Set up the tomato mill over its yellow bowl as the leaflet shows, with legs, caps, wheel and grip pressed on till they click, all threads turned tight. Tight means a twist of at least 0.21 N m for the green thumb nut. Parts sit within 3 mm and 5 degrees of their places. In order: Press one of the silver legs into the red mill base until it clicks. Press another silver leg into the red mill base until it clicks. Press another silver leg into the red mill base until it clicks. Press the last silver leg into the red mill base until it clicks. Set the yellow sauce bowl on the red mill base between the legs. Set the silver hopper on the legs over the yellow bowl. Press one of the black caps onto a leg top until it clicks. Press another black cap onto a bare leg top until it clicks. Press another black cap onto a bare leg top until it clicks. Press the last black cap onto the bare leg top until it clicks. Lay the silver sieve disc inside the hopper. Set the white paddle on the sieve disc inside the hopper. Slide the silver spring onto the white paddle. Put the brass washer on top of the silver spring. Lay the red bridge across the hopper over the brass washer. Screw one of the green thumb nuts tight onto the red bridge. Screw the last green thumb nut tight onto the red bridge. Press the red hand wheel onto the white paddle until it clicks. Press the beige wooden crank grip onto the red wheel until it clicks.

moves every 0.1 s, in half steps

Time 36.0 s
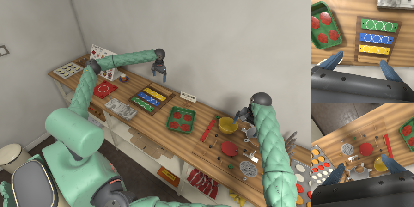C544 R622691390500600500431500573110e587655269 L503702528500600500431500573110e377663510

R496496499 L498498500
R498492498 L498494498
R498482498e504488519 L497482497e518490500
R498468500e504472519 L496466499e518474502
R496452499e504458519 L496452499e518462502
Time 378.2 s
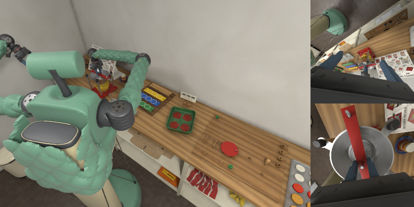C544 R359725578500600500559500581028e473658522 L254671536542590505488500599110e198666419

hold
R503500497500500500514
hold
hold
hold
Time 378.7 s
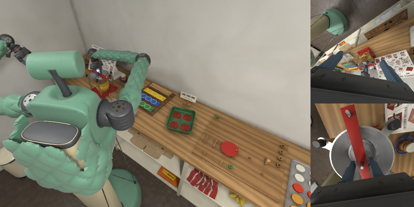C544 R359725578500600500559500581042e473658522 L254671536542590505488500599110e198666419

hold
hold
R503480497
R503464497
R503440497
R511428494
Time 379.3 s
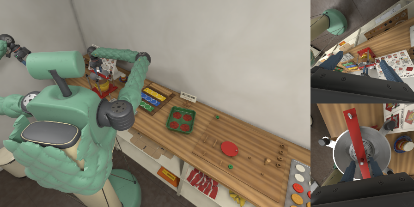C544 R359719578500600500559500581042e474655522 L254671536542590505488500599110e198666419

R545442483500494500500
R581468468500488500504
R605488461500486500500e586496480
R607498460500486500500e587500476
R609504460500486500500e588504472
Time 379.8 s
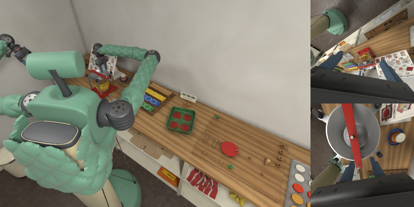C544 R379711571500600501551500586046e494649517 L255671536542590505488500599110e198666419

R607506460498484500500
R605504459498484500500
R603504461498486500500
R605504459500486500500
R607506460500484500500
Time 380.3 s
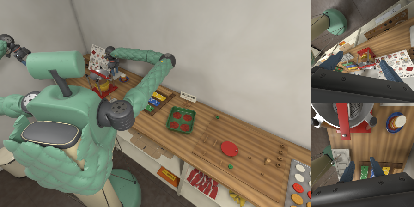C544 R406713561500600500538500592046e521651505 L254671536542590505488500599110e198666419

R607506460500484500500
R605506461498486498500e577506447
R605506461498486498500e571500444
R605506461500486500500 Le501496515
R605510459500484500500
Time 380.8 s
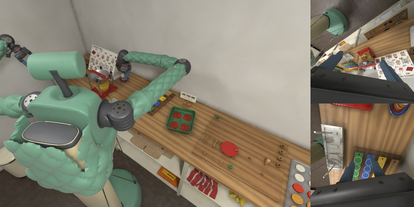C544 R435716551500600500525500597046e545652487 L254671536542590505488500599110e198666419

R603508461500484500500
R605514459498486500500
R605510461498486500500
R605510461500486500500
R605510459500486500500e557508418
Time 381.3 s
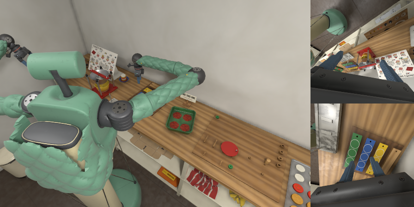C544 R459719542500600500513500599046e564656465 L255671536542590505488500599110e198666419

R603510459500486500500e550502419
R607510460500484498500
R606510462500484498500
R605512461498486500500
R603512461498486500500
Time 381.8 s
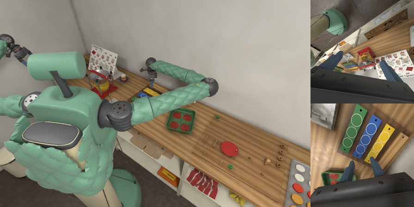C544 R490723531500600500498500600046e578658440 L254671536542590505488500599110e198666419

R603512461500486500500e530504417
R607512460500486500500
R605510461500486500500
R605512461500484500500
R605510461500484500500
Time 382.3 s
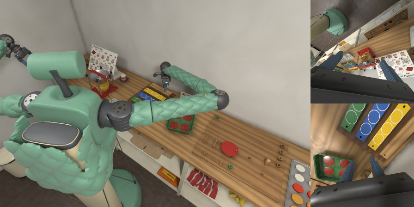C544 R517726521500600500484500599046e585660415 L254671535542590505488500599110e198665419

R607510460500486500500
R605510459500486498500
R607512460500486498500
R605512461500486500500
R605512461500486500500
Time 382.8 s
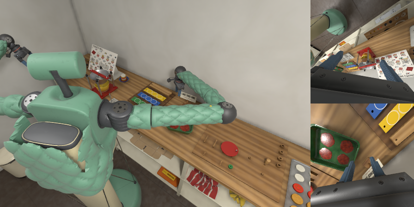C544 R545730511500600500471500596046e588662392 L254671536542590505488500599110e198665419

R605512461500484500500
R605512461500484500500
R605514461500486498500
R601518460500486498500
R598524462500486500500
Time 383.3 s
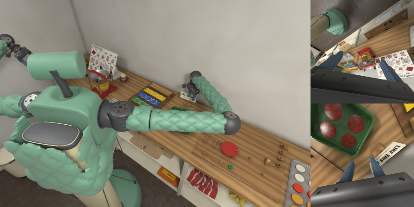C544 R572734501500600500458500591046e587662376 L255671536542590505488500599110e198665419

R600530462500486500500
R598536462500484498500
R596542463500484498500
R594546465500486500500
R594550465500486500500
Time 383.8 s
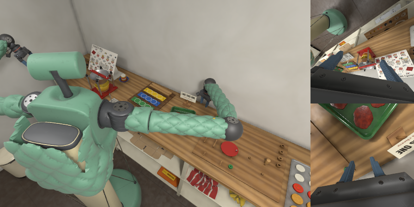C544 R598745491499600500445500584046e586662368 L255671536542590505488500599110e198665419

R589550466500486498500e498508500
R592552465500484498500e499508504
R587550466500486500500e500506510
R576540471500488500500e501502515
R560534476500490498500e501504515
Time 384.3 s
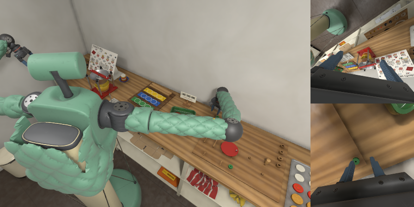C544 R622758483499600500435500576046e586663368 L255670536542591505488500599110e198666420

R541520482500492498500e501504513
R523512489e502502511
R510502494e500502510
Re500502508
hold
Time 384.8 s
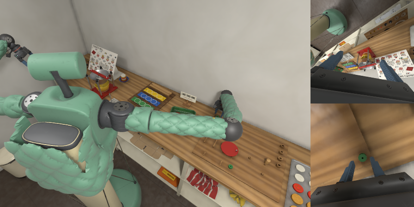C544 R628762480500600500432500574046e586664369 L255671536542591505488500599110e198665420

hold
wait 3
R496498499
hold
R497496497
hold
